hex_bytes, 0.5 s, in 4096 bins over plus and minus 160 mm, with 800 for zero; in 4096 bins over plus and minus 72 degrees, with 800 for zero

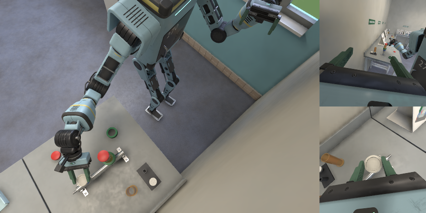R -331 814 5, 10 69 -71, -99 0 -14, 48. L 405 509 588, -54 7 -84, -83 9 55, 110. Base. Camera 941, 1 92 40, 100 -1 0

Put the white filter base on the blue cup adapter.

8058057FA8087FB80959D800800800800800800000800800800
